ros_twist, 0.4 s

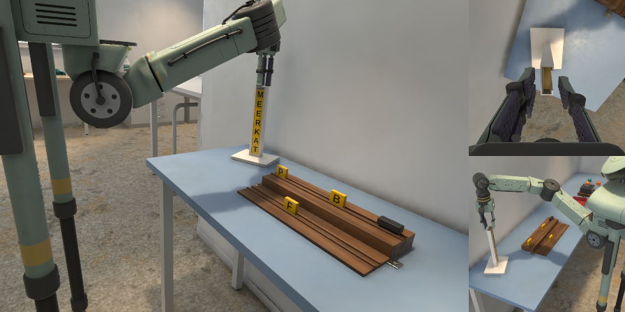R 727 301 1054, 0 0 -100, -79 -61 0, 32. Base. Camera 248 -659 1127, 36 88 -32, 93 -36 6

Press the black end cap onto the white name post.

twist: {linear: {x: 0.003, y: -0.038, z: 0.043}, angular: {x: 0.00, y: 0.00, z: 0.00}}
gripper: {position: 0.040}
cmd_vel: {linear: {x: 0.000, y: 0.000}, angular: {z: 0.000}}
